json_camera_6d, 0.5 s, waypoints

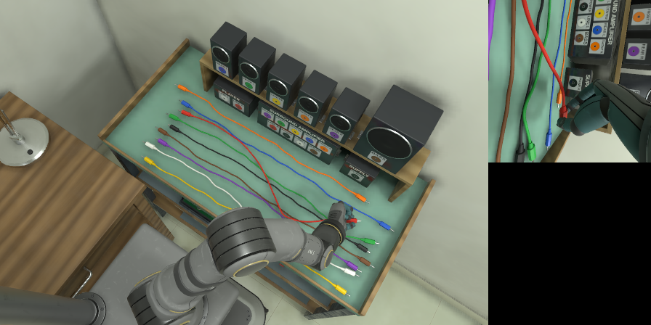R 276 146 1031, 69 27 67, 4 -94 34, 3, tips 12 27 104, 14 47 106, 5 38 53. Base. Camera 1062, 0 -38 -92
{"arm": {"position": [0.276, 0.146, 1.031], "rotation": [-0.723, 0.205, 0.660, 0.039, -0.941, 0.335], "gripper": 0.003, "thumb": [0.012, 0.027, 0.104], "index": [0.014, 0.047, 0.106], "middle": [0.005, 0.038, 0.053]}, "base": [0.000, 0.000, 0.000]}

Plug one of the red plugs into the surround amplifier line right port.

{"arm": {"position": [0.334, 0.170, 1.066], "rotation": [-0.687, 0.054, 0.725, 0.270, -0.907, 0.323], "gripper": 0.000, "thumb": [0.014, 0.040, 0.100], "index": [0.016, 0.036, 0.101], "middle": [0.006, 0.038, 0.053]}, "base": [0.000, 0.000, 0.000]}
